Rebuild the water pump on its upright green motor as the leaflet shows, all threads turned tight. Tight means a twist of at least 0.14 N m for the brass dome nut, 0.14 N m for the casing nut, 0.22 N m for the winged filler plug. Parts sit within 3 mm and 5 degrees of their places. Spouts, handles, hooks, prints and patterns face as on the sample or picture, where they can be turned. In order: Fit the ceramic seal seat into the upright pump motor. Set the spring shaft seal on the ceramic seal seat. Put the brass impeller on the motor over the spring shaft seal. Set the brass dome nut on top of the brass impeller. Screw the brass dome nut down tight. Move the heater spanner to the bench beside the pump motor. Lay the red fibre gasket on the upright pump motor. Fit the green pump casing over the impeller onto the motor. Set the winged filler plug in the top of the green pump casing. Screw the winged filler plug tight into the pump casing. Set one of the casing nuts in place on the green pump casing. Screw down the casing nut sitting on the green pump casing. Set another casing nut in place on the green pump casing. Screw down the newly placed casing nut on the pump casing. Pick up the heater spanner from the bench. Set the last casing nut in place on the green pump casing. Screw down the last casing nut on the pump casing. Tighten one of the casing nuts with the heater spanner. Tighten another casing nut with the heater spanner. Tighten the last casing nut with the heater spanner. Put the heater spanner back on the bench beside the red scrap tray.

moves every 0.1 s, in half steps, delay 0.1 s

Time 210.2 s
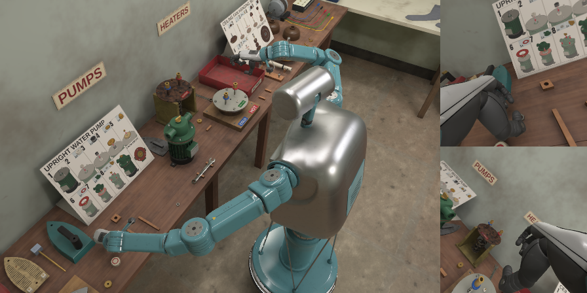C548 R516750597460591515415458532032t516514609i516580609m506543575e619746607 L391822420508594532597500476011t517472606i517435607m506457575e479758391

L500508498500498500500
L500502500
hold
hold
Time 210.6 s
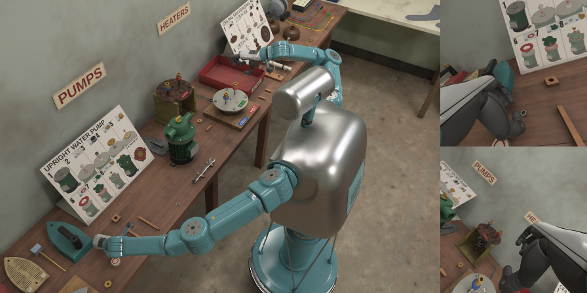C548 R516750597460591515415458532032t516514609i516580609m506543575e619746607 L390825419508594533598500479011t517472606i517435607m506457575e478760392

hold
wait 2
L501518508500506500500
L503534517500512500500
L503540519500512500500
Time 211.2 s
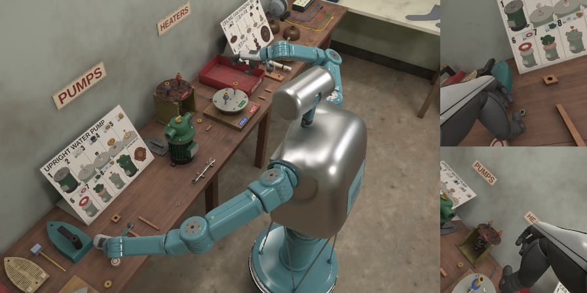C548 R516750597460591515415457532032t516514609i516580609m506543575e619746607 L390828420509594533597500476011t517472606i517435607m506457575e478761393

L502536511500508500500
L501530504
L500522502
L500514500
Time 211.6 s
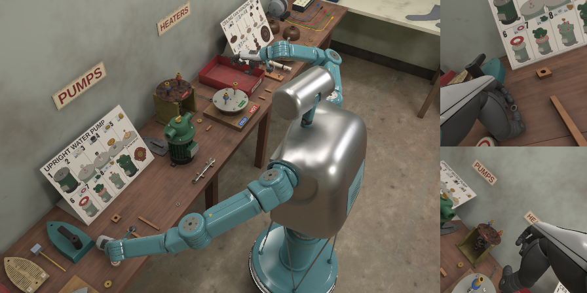C548 R516750597460591515415458532032t516514609i516580609m506543575e619746607 L391834422510594533596500471011t518472606i518435607m506457575e476767400

Lt500496501i500504501
hold
hold
Lt500497500i501505500
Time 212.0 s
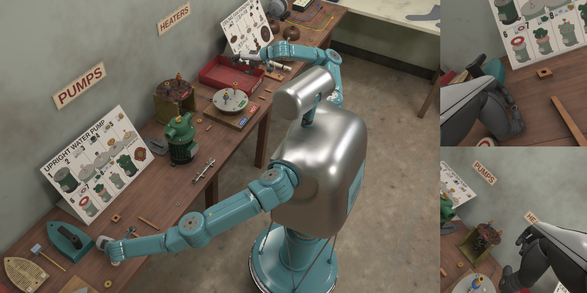C548 R517750597460590515415457532032t516514609i516580609m506543575e619746607 L391834422510594533596500471008t518470606i518437608m506457574e475767401

Lt499497500
Li500505500
Lt499497501i500504501
Lt499500501i500500501
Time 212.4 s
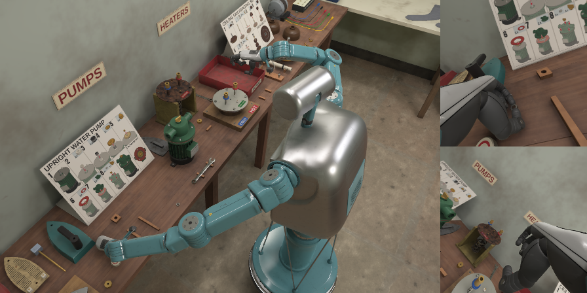C548 R517750597460591515415457532032t516514609i516580609m506543575e619746607 L391834422510594533596500471003t518467606i518441607m506457574e475767401

L502512500t499498499i500502499m500500499
Lt500495497i501505497m500500497
Lt500492496i501507496
Lt500493497m500500497
Lt500492497i502509497m500500497
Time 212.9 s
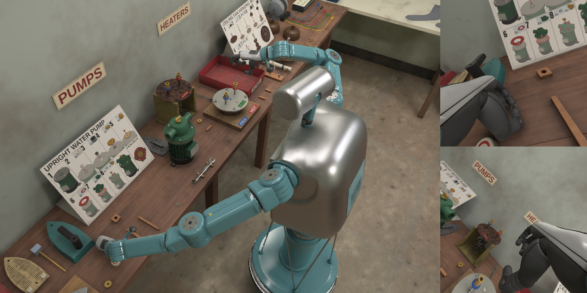C548 R517750597460591515415457532032t516514609i516580609m506543575e619746607 L391834422510594533596500471002t519466605i518442607m506457572e475767401

Lm500500497
hold
Lm500500497
hold
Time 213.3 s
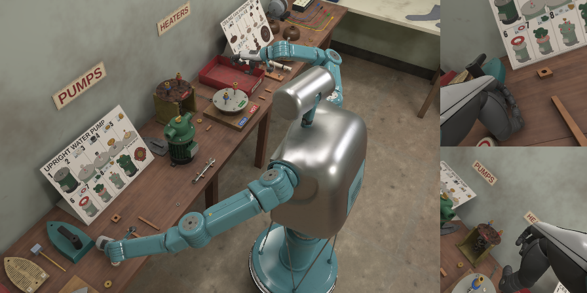C548 R516750597460590515415457532032t516514609i516580609m506543575e619746607 L390834422510594533596500471002t519466606i520442607m506457569e475767401

L502508502
L502500502i500508496m500500497
L505488505
L507474509500498500500
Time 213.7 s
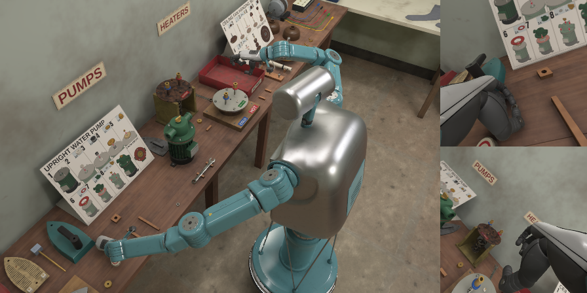C548 R516750597460591515415458532032t516514609i516580609m506543575e619746607 L391834422510594533596500471002t519466606i519442608m506457566e476767401

L515466521500494502500t500495497i501506497m500499498
L527466543500490500500t500497498i501503498
L537466557500486500500t500496498i501504498e521446449
L544464566500482500500t500495498i501505497m500499499
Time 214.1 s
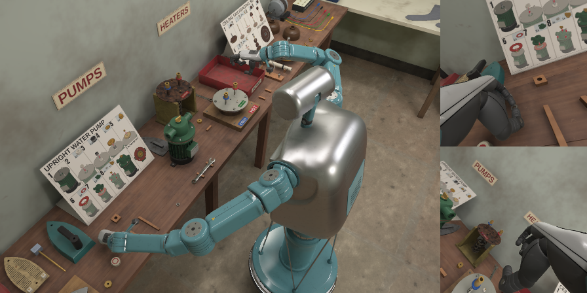C548 R516750597460591515415457532032t516514609i516580609m506543575e619746607 L394828427509594533597500475002t518466606i518442608m506456563e479760391

L551464573502482498500t500495497i501506496
L552460579502482498500t500493497i501507496
L556456588502478498500t500492496i501508495
L561450595500474498500i502509495
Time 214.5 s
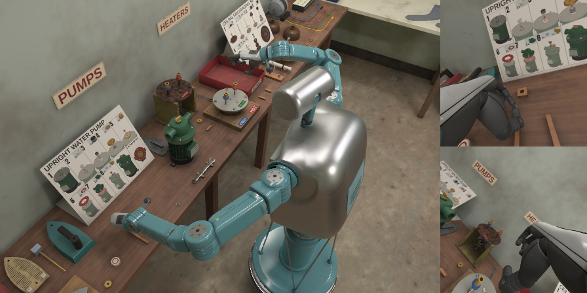C548 R516750597460591515415458532032t516514609i516580609m506543575e619746607 L404820442504594534599500487003t518466606i518442608m506455562e483751384

L561446599500474500500t501491496i502510495
L561446599502474502500
L563448599502474500500e469490543
L563448599500474498500e460488560
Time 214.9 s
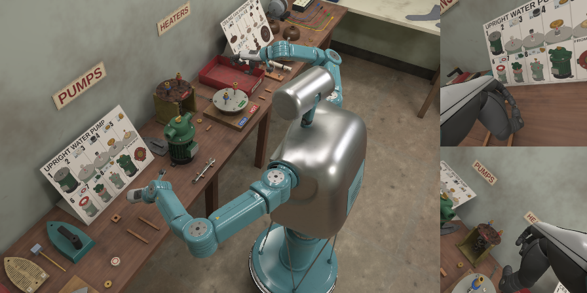C548 R516750597460591515415458532032t516514609i516580609m506543575e619746607 L417809462497594534600500506003t518466606i519442608m506455562e481750386

L561448599500474498500e455488578
L563450597500476500500e457486590
L563448597500476500500e459482603
L563450597500474498500e464480618
